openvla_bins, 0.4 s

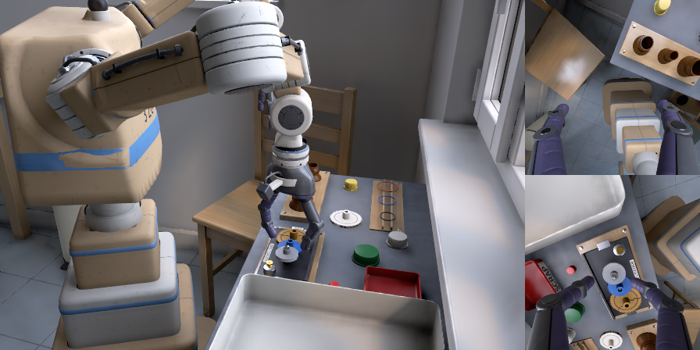R 47 111 860, 0 90 43, -80 -26 55, 53, tips 0 -35 146, 0 35 147. L 9 -153 1219, 0 90 43, 19 43 -88, 126, tips 0 75 146, 0 -74 147. Base. Camera 1311, 0 -90 -43

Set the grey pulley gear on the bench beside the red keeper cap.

127 145 137 128 127 128 108 128 128 128 128 128 128 128 128 128 128 128 128 255 128 128 128 128 128 128 128 128 128
